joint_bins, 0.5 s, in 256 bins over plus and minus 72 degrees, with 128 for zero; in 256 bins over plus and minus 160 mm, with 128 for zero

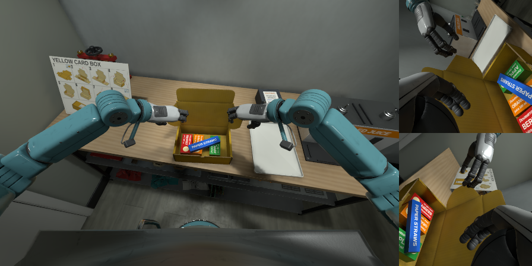R joints 32 43 -33 122 53 -65 -24, 466 -149 991, 38 -1 -93, 37 92 14, 49, tips 15 15 125, 21 79 126, 4 79 125. L joints 46 43 -53 117 52 -53 -28, 482 98 980, 49 -3 -87, -16 98 -12, 53, tips 15 -13 124, 21 -81 125, 4 -81 125. Torso joints 361. Base. Head 0 54. Camera 124 1 1407, 58 0 -81, 0 -100 0

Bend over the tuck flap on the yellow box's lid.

125 138 153 116 155 131 158 138 128 128 128 128 128 128 128 128 128 99 123 124 132 59 164 115 193 128 131 128 128 125 128 128 125 128 128 128 128 128 128 128
